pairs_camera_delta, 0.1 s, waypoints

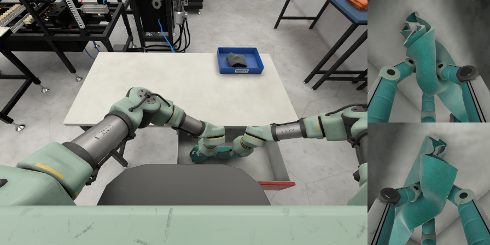R 267 147 799, 0 40 91, 0 91 -40, 6, tips 0 -11 147, 9 6 148, -10 6 147. L 108 142 787, 0 41 91, 0 -91 41, 6, tips 0 10 147, 10 -7 147, -10 -7 147. Base. Head 0 57. Camera 1510, 0 -54 -84

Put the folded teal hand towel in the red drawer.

R: position x=+0 y=+56 z=+22 rotation rx=-6.1 ry=+0.0 rz=+0.1 grip=+27 thumb thumb_x=+0 thumb_y=+29 thumb_z=-19 index index_x=-35 index_y=-21 index_z=-31 middle middle_x=+32 middle_y=-19 middle_z=-27 | L: position x=+1 y=+64 z=+24 rotation rx=-5.7 ry=-0.1 rz=+0.1 grip=+23 thumb thumb_x=+0 thumb_y=-27 thumb_z=-19 index index_x=-32 index_y=+20 index_z=-28 middle middle_x=+32 middle_y=+20 middle_z=-29
